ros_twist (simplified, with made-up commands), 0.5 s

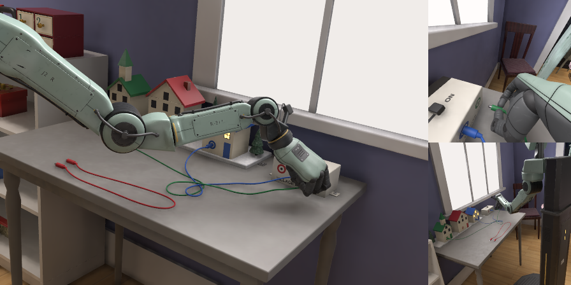R 825 -305 816, 39 18 -90, 24 -97 -9, 0, tips 24 41 129, 25 66 131, 8 54 76, -14 52 68. Base. Camera -141 -1081 1347, 59 73 -33, 79 -60 9

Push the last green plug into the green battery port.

twist: {linear: {x: 0.041, y: 0.013, z: 0.000}, angular: {x: 0.00, y: -0.02, z: 0.05}}
gripper: {position: 0.000}
thumb: {thumb_x: 0.000, thumb_y: 0.000, thumb_z: 0.000}
index: {index_x: 0.000, index_y: 0.000, index_z: 0.000}
middle: {middle_x: 0.000, middle_y: 0.000, middle_z: 0.000}
ring: {ring_x: 0.000, ring_y: 0.000, ring_z: 0.000}
cmd_vel: {linear: {x: 0.000, y: 0.000}, angular: {z: 0.000}}
